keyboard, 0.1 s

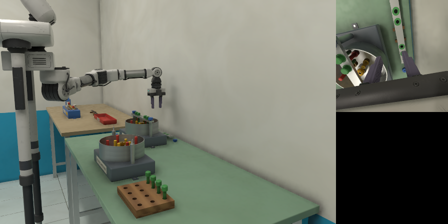R -74 271 1767, 1 100 0, 87 -1 49, 44. Base. Camera 1290, 0 17 99, 100 -1 0

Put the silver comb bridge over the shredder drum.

> d1 f2 w1
